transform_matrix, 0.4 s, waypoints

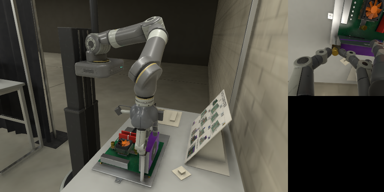R 509 -431 171, -1 6 -100, -12 99 6, 17, tips 0 -23 176, 30 95 176, 0 17 179, -30 96 176. Base. Camera 674 -950 566, -29 89 -34, 95 32 3
matrix: -0.993 -0.118 -0.008 0.509 -0.119 0.991 0.058 -0.431 0.001 0.058 -0.998 0.171; gripper: 0.017; thumb: 0.000 -0.023 0.176; index: 0.030 0.095 0.176; middle: 0.000 0.017 0.179; ring: -0.030 0.096 0.176
base: 0.000 0.000 0.000

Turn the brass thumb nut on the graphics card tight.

matrix: -0.811 -0.584 -0.035 0.508 -0.585 0.810 0.046 -0.431 0.002 0.058 -0.998 0.172; gripper: 0.024; thumb: 0.000 -0.024 0.176; index: 0.030 0.118 0.162; middle: 0.000 0.023 0.178; ring: -0.030 0.114 0.165
